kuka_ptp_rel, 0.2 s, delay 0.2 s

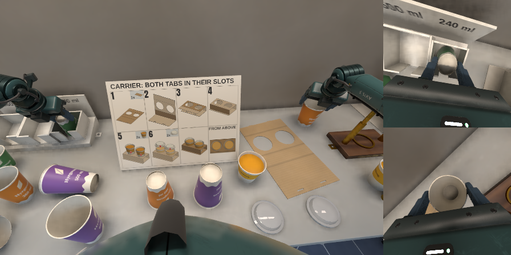R joints 67 51 -69 45 -115 55 28, 630 -561 101, 43 -23 -87, -50 -87 -2, 85. L joints 68 54 -72 71 -109 60 18, 622 404 121, 45 -1 -90, 0 -100 1, 46. Torso joints 388. Base. Head -6 46. Camera 110 -8 557, 69 -7 -72, -10 -100 0

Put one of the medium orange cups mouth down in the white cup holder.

R: PTP_REL {A1 -0.03, A2 0.15, A3 0.01, A4 0.25, A5 -0.01, A6 0.01, A7 0.11}
R: GRIP(82.2)
L: PTP_REL {A1 -0.04, A2 0.26, A3 0.12, A4 0.35, A5 0.17, A6 -0.01, A7 0.04}
L: GRIP(68.9)
